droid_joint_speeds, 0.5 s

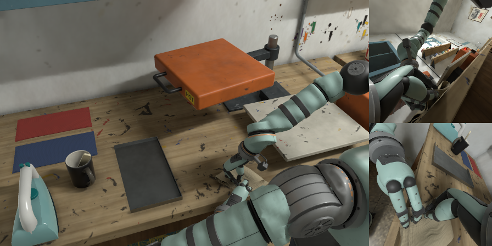R joints 101 2 -109 74 -106 41 -150, 388 171 16, -12 -20 -97, 49 84 -24, 0, tips 10 37 105, 19 38 104, 3 42 105. L joints 12 64 -64 110 36 47 -24, 344 155 22, 57 -65 -50, -29 41 -86, 1, tips 12 -30 105, 18 -43 106, 3 -44 105. Torso joints 299. Camera -271 556 832, 75 -24 -61, -32 -95 -1

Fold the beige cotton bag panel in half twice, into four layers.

[0.04, 0.01, -0.02, 0.12, -0.11, -0.01, 0.18, 1.00, 0.000, 0.000, 0.000, 0.000, 0.000, 0.000, 0.000, 0.000, 0.000, -0.08, 0.01, 0.01, 0.06, -0.02, 0.00, -0.08, 1.00, 0.000, 0.000, 0.000, 0.000, 0.000, 0.000, 0.000, 0.000, 0.000, 0.000]
